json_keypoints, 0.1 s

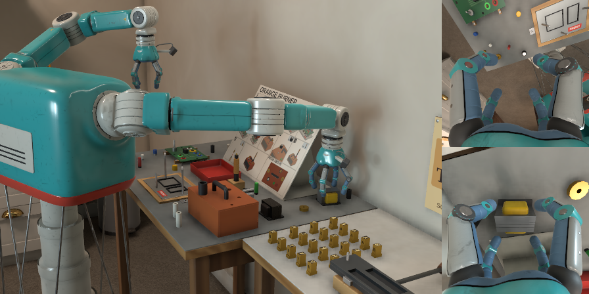R 544 -551 45, 0 0 -100, -14 99 0, 74, tips 0 -43 123, 43 0 123, 0 43 123, -43 0 123. L 413 59 300, 0 0 -100, 0 -100 0, 69, tips 0 41 123, 41 0 123, 0 -41 123, -41 0 123. Base. Camera -827 -1240 638, 75 60 -30, 62 -78 0
{"right": {"points": [543.5, -552.0, 165.2, 550.4, -597.7, 45.0, 536.9, -505.1, 45.4], "thumb": [0.0, -43.5, 123.4], "index": [43.4, 0.0, 123.2], "middle": [0.0, 43.4, 123.2], "ring": [-43.4, 0.0, 123.2]}, "left": {"points": [413.5, 59.2, 419.7, 413.4, 14.9, 299.7, 413.4, 103.5, 299.7], "thumb": [0.0, 41.1, 122.9], "index": [40.9, 0.0, 122.8], "middle": [0.0, -40.9, 122.8], "ring": [-40.9, 0.0, 122.7]}, "base": [0.0, 0.0, 0.000]}

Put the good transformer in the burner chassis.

{"right": {"points": [542.8, -551.8, 152.6, 549.9, -597.8, 32.5, 536.4, -504.8, 32.8], "thumb": [0.0, -44.5, 123.4]}, "left": {"points": [413.2, 59.2, 419.7, 413.3, 14.5, 299.7, 413.3, 103.9, 299.7], "thumb": [0.0, 41.7, 123.1], "index": [41.6, 0.0, 122.6], "middle": [0.0, -41.5, 122.6], "ring": [-41.6, 0.0, 122.6]}}
